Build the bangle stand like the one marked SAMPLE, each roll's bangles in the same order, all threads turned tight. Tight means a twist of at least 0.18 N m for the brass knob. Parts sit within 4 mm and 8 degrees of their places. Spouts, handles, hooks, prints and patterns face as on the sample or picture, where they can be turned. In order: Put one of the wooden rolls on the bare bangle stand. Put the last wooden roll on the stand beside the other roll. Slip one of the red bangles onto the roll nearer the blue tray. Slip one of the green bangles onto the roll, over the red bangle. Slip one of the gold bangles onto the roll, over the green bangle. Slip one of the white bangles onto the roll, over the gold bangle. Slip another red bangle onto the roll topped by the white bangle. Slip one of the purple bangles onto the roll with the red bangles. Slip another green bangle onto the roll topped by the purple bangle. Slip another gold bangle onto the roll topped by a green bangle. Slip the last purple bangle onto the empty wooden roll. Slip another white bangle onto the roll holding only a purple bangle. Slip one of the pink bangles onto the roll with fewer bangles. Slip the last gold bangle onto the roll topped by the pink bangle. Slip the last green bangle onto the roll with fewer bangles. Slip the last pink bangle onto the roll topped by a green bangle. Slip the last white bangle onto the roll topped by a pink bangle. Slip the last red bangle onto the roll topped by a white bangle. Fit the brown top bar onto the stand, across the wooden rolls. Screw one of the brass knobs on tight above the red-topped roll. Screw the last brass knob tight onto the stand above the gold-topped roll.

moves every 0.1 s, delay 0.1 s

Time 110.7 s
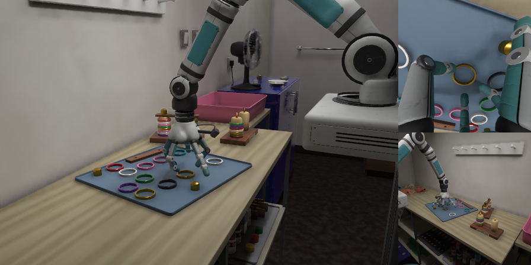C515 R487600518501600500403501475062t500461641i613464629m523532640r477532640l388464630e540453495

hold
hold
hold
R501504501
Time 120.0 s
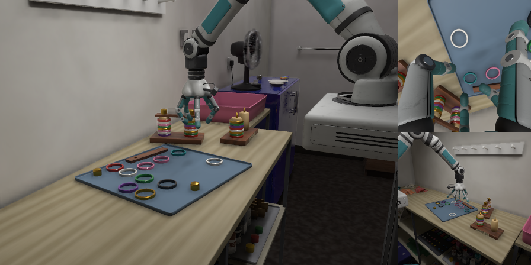C515 R495573558501600500405501532062t500461641i610465632m523532641r477531641l387464630e556446508

R468502456500517501500
R469503456500518501500i504499496
R469504456499518500500
R468504457499517500500
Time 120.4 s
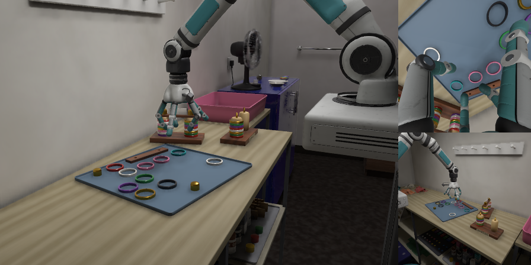C515 R480574538501600500417501555062t500461641i610464632m523532641r477531641l387464630e549447500

R468505457500517501500
R469507456500518501500i503499497
R469509457499518501500
R470512457499517501500
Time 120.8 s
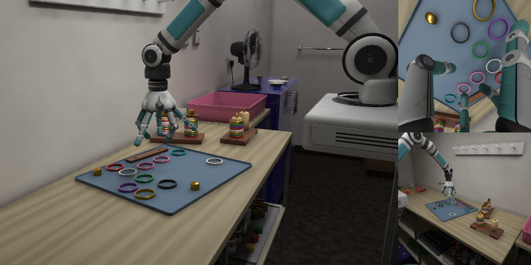C515 R466577519501600500434501575062t500461641i610464632m523532641r477531641l387464630e541450493

R470515458500516501500i504499496
R471518460500515500500
R474524464499512500500
R478529469499507501500
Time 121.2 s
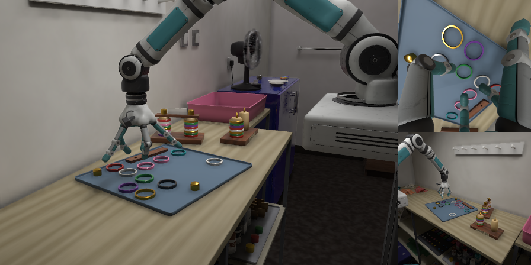C515 R452585502502600500454501589062t500461641i611464631m523532641r477531641l387464630e531458485

R486530480500503501500
R493526490500501501500
R498518497
R501511499
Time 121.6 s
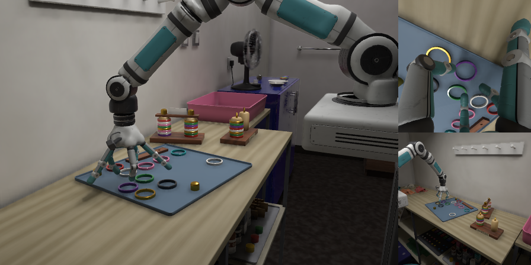C515 R446597494501600499458501591062t500461641i611464631m523532641r477531641l388464630e524469482

R501504500
hold
R501499501
hold
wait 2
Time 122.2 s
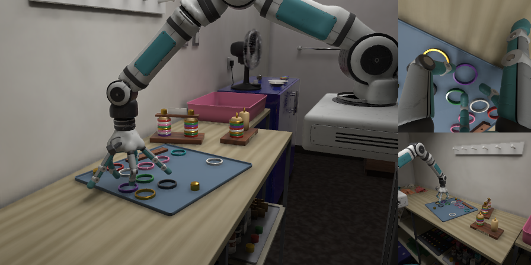C515 R446600494501600499458501591062t500461641i611464631m523532641r477531641l388464630e523471482

R502498501
R502498502
hold
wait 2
R501505500
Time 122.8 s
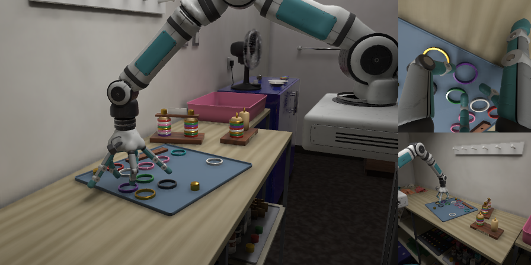C515 R446600494501600499458501591062t500461641i611464631m523532641r477531641l388464630e523471482

R501510500
R501512500
R501511500
R502510500
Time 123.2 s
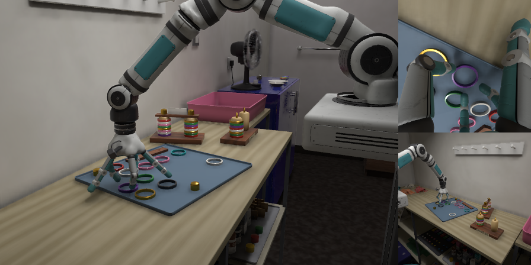C515 R446603494501600499458501591062t500461641i611464631m523532641r477531641l388464630e521473482

R501508500
hold
R502503500
hold
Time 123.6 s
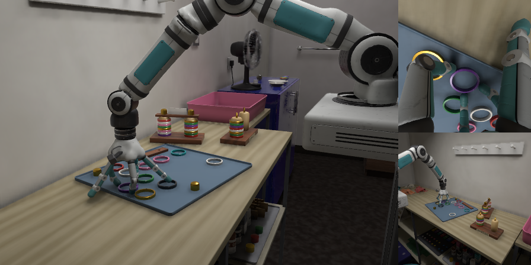C515 R446606494500600500458501591062t500461641i611464631m522531640r476531640l388464630e520475482

Rr501501501
Rt500503498i502499498m500499498r502499498
R502504500t500506494m497496494r504496494
R502505500t500509493m495493493r506493493
R502504501t500504496m497495495r503496495
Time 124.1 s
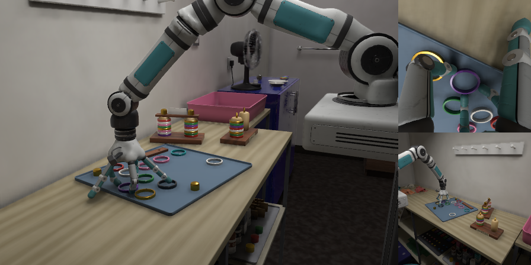C515 R446607494501600499458501591056t500464637i612464630m521529637r479528637l388464630e520475482

R501503501t500501502m500499500r500500501
R501503501i499500501m499498501r501500501l502500502
R501502501t500502503i497501503l504501504
R501499502t500504500i496501504m497497498r502497498l505502504
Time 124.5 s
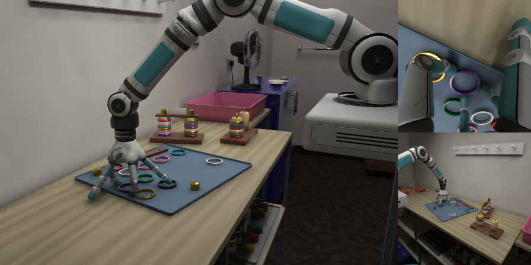C515 R446607494501600499458502591055t500463637i611464631m521529636r480528636l388464630e520476482

R501494502i496501504l504502504
R501484502
R503472502
R508461508t500504498i499500501m499497499r501499499l500499500
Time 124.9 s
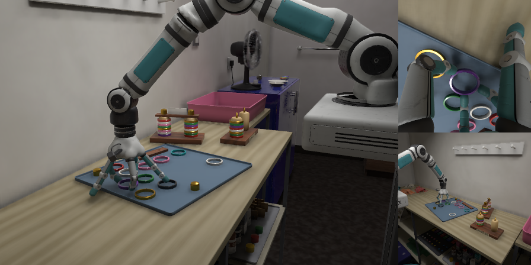C515 R446603494501600499458501591054t500464638i606465635m520528635r480527635l395466636e521474483

R512455516
R518457525
R523464533500501500500
R526470537
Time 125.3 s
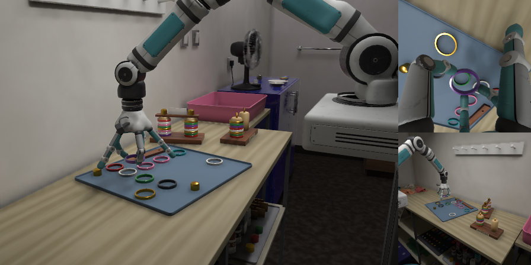C515 R452586502500600499458501591054t500464637i605465636m520528635r480527635l395465636e529461484

R528475539
R530479541500501499500
R530482542
R530484543
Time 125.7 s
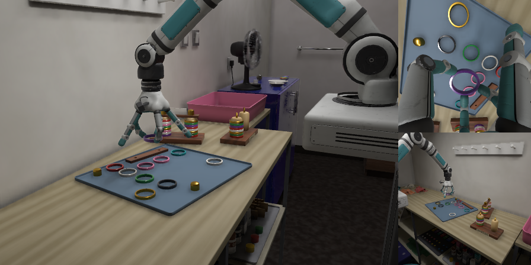C515 R464575519500600499459501591054t500464637i605465636m520528635r480527635l395465636e539452491

R530486544500501500500
R531488544
R531489543
R532490543501501500500
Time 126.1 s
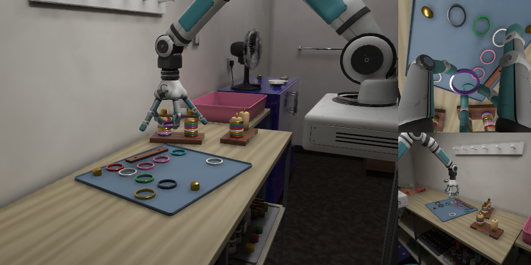C515 R477570538500600499460501592054t500464637i605465636m520528635r480527635l395465636e547447498

R532491544
R531493544500501499500
R531493545500501499500
R531494545
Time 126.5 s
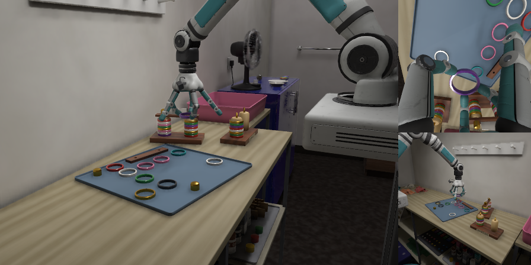C515 R490567557500600499461502592054t500464637i605465636m520528635r480527635l395465636e554445505

R531494544501501500500
R531496543
R531496544
R531496544500501500500
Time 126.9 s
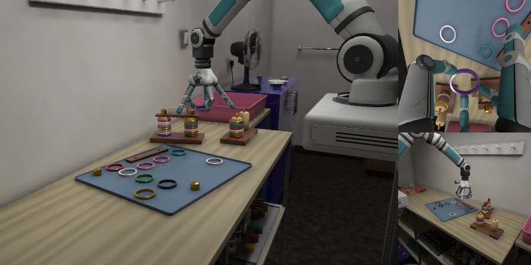C515 R504565576500600499462501592054t500464637i605465636m520528635r480527635l395465636e560446512

R532497544
R532497544
R531498543501501500500
R531498544
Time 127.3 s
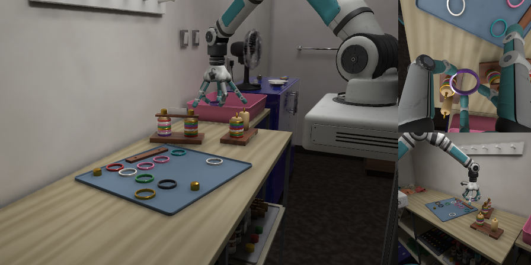C515 R517564595500600499463501593054t500464637i605465636m520528635r480527635l395465636e565449521

R531498543500501499500
R531498543
R531499543501501500500
R531500544
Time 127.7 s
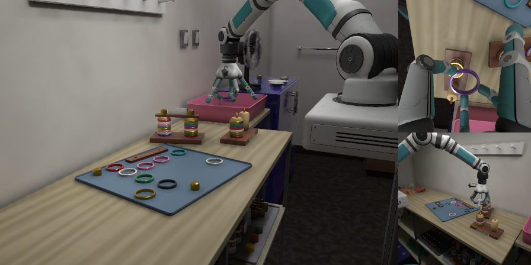C515 R531563614501600498464502593054t500464637i605465636m520528635r480527635l395465636e569456531

R531501543
R530505542
R529509540
R523514532
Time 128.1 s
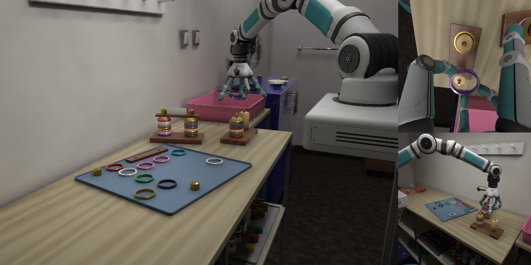C515 R544565633500600499464501593054t500464637i605465636m520528635r480527635l395465636e574467541

R516518522501501500500
R508516510
R503511502
R500505499
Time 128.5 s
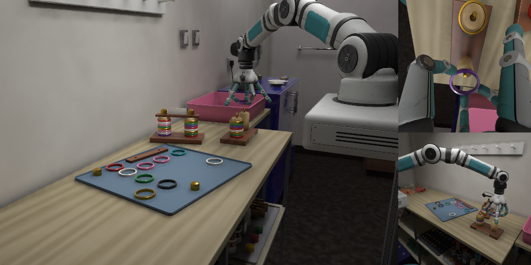C515 R550572642500600499465501594054t500464637i605465636m520528635r480527635l395465636e577479548

hold
hold
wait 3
R500498497
hold
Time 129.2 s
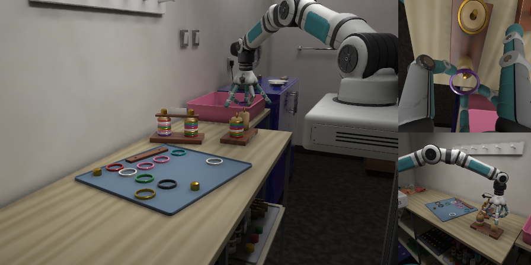C515 R550574642500600499465501594054t500464637i605465636m520528635r480527635l395465636e577480549

hold
R500499498
hold
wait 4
R501507500
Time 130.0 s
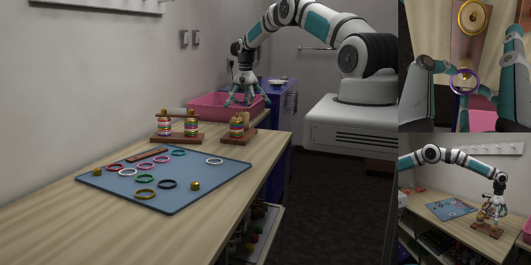C515 R550573641500600499465501594054t500464637i605465636m520528635r480527635l395465636e577479548

R501517500
R501525499
R500528499
R500530499500500500500
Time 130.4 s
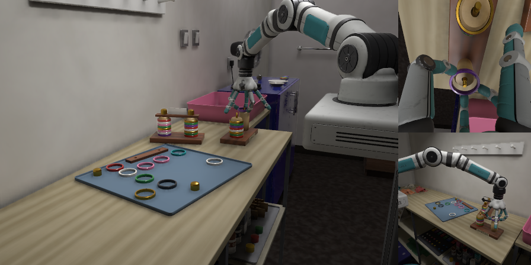C515 R550582642500600499465501594054t500464637i605465636m520528635r480527635l395465636e576483550

R500530499
R500527499
R501524498
R501517498
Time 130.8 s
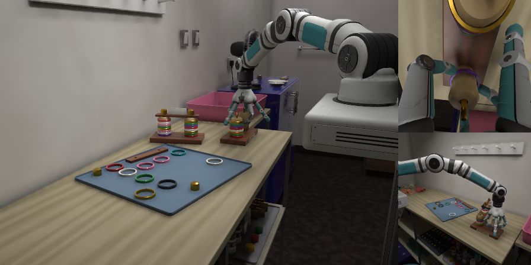C515 R550594642500600499465501594054t500464637i605465636m520528635r480527635l395465636e576491552

R500511499
hold
hold
hold
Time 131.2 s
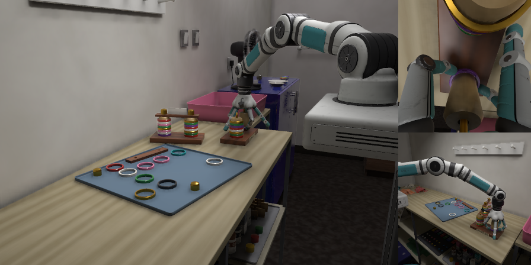C515 R549599642500600499465501594054t500464637i605465636m520528635r480527635l395465636e575495553

R501499498
hold
Rm499498499
R500499499t500501500m500499500r500499500
R500500499t500500501m500500501r500500501
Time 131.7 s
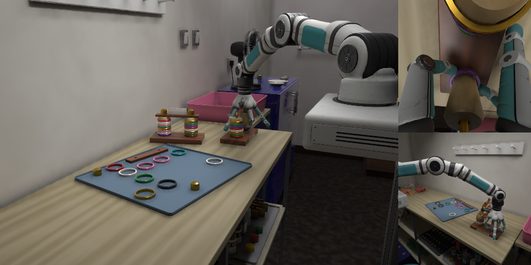C515 R550599642500600499465501594054t500464637i605465636m521528635r480527635l395465636e575495553

R500501499t500499501m500501501r499501501
R501500499m501501502r499501502
R501490499t500499501m501501502r499501502
R501477498t500497504m502502504r498503504
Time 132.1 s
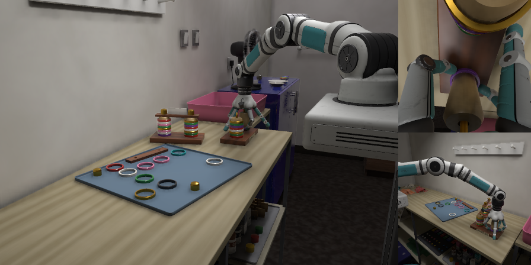C515 R550600642500600499465501594057t500462639i605465636m522530637r479528637l395465636e575495553

R500461499t500498503i503499497r498503504l497499497
R500452497t500499501i505499495r499502503l495499495
R496451488t500501499i506498495l494498495
R492456477i505499496l495499495
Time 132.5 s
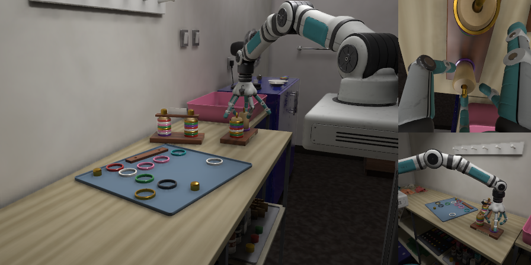C515 R549583641500600500465501594063t500460642i608465633m523532641r476532641l392465633e576486551

R487467465500499500500i503499497l497499497
R484479456499498500500
R481488451499497500500
R481493450500497500500
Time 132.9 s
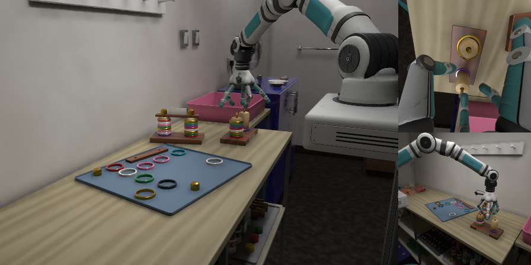C515 R543571626500600499463501593062t500461641i612464630m523532641r477532641l388464630e575466541

R481497450500497500500
R482499450499497500500l499500500
R481500450499497500500
R481500450500498500500
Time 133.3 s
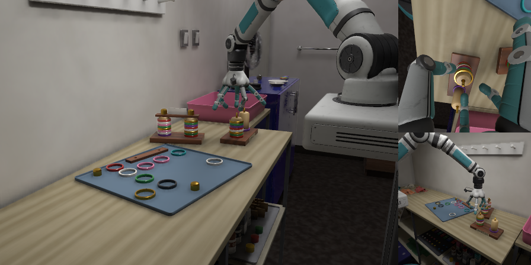C515 R534570604500600499459501591062t500461641i612463629m523532641r477532641l387463629e572453529

R481502450500497500500
R482504450499497500500
R482506451499497500500
R482508451499497500500
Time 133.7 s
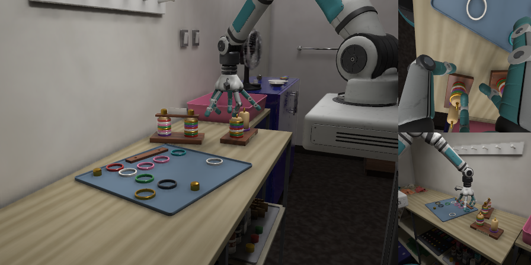C515 R526572583501600500456501590062t500461641i612463629m523532641r477532641l387463629e569445518

R482511452499497500500
R482514453500498501500
R483520455500498501500
R485525458499497500500
